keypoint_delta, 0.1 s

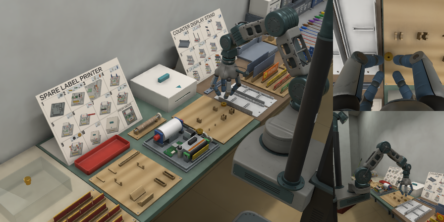R 287 1055 1653, 0 100 0, -100 0 -8, 35, tips 0 -27 158, 28 0 158, 0 27 157, -28 0 157. Base. Camera 1130, 1 58 82, 100 -2 0

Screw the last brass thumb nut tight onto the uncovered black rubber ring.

R500503499505500500496500500t500498500i501500500m500502500r499500501 B500500500
